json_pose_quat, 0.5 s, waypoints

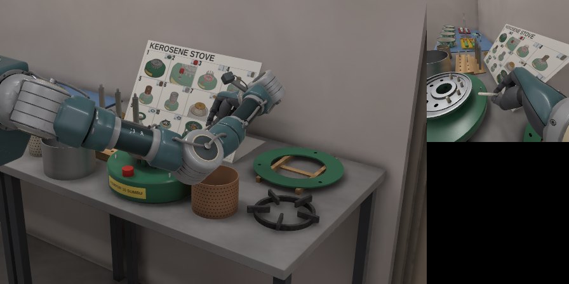R 613 -181 146, -29 44 -85, 63 76 18, 0, tips 15 36 125, 16 55 126, 6 44 66, -9 41 59, -21 40 54. Base. Camera -759 -1161 840, 75 53 -40, 58 -81 1
{"arm": {"position": [0.613, -0.181, 0.146], "rotation": [0.215, -0.304, -0.912, -0.171], "gripper": 0.000, "thumb": [0.015, 0.036, 0.125], "index": [0.016, 0.055, 0.126], "middle": [0.006, 0.044, 0.066], "ring": [-0.009, 0.041, 0.059], "little": [-0.021, 0.040, 0.054]}, "base": [0.000, 0.000, 0.000]}

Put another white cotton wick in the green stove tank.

{"arm": {"position": [0.610, -0.166, 0.174], "rotation": [0.060, -0.214, -0.966, -0.132], "thumb": [0.016, 0.042, 0.123], "index": [0.017, 0.047, 0.124], "ring": [-0.010, 0.041, 0.059], "little": [-0.021, 0.040, 0.053]}}
